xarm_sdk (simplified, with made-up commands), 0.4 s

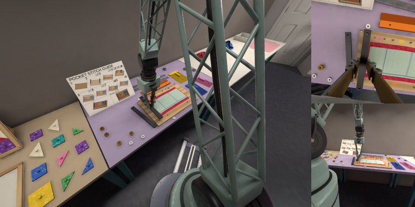R 604 104 86, 0 0 -100, 42 -91 0, 27. Base. Head -13 48. Camera 57 192 705, 66 -15 -74, -23 -97 0
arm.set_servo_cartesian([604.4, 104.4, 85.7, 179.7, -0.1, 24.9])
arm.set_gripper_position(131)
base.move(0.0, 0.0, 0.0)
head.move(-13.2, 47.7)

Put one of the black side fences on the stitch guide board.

arm.set_servo_cartesian([604.8, 104.5, 72.0, 179.7, -0.1, 24.9])
arm.set_gripper_position(1)
